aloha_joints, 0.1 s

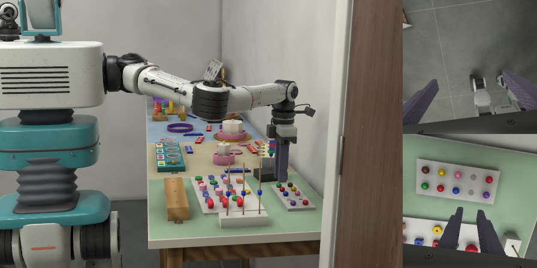R joints 100 146 -97 95 -98 89 -139, -11 -673 89, 0 0 -100, -100 1 0, 28. L joints 120 42 -95 105 -65 98 -115, 406 172 311, 0 0 -100, 0 -100 0, 128. Torso joints 373. Base. Camera -1308 -262 556, 96 -13 -24, -13 -99 0
[2.087, 0.726, -1.655, 1.840, -1.127, 1.716, -2.008, 1.00, 1.738, 2.542, -1.693, 1.667, -1.707, 1.559, -2.423, 0.22, 0.373, 0.000, 0.000, 0.000]

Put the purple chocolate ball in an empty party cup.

[2.087, 0.725, -1.655, 1.840, -1.128, 1.716, -2.008, 1.00, 1.764, 2.534, -1.717, 1.528, -1.732, 1.529, -2.550, 0.22, 0.374, 0.000, 0.000, 0.000]
